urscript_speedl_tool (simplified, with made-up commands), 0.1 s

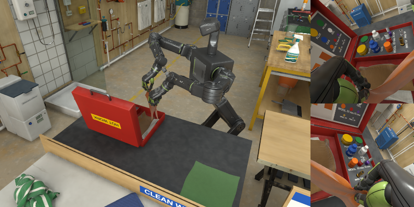R -42 800 1363, 2 100 -5, -94 0 -35, 0, tips 14 35 125, 23 50 126, 6 51 125, -10 43 56, -22 42 51. L 3 797 1182, -2 100 7, 99 1 12, 0, tips 14 -37 123, 23 -49 125, 6 -51 123, -10 -43 56, -22 -42 51. Base. Camera 996, 0 56 83, 100 -1 0

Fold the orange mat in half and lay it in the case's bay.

right: speedl(in_tool([-0.017, -0.012, -0.004, 0.00, -0.01, -0.24]), a=5)
right: rq_move(255)
right: set_thumb([0.000, 0.000, 0.000])
right: set_index([0.000, 0.000, 0.000])
right: set_middle([0.000, 0.000, 0.000])
right: set_ring([0.000, 0.000, 0.000])
right: set_little([0.000, 0.000, 0.000])
left: speedl(in_tool([0.038, 0.055, 0.011, 0.07, 0.02, -0.24]), a=5)
left: rq_move(255)
left: set_thumb([0.000, 0.000, 0.000])
left: set_index([0.000, 0.000, 0.000])
left: set_middle([0.000, 0.000, 0.000])
left: set_ring([0.000, 0.000, 0.000])
left: set_little([0.000, 0.000, 0.000])
set_base([0.000, 0.000, 0.00])
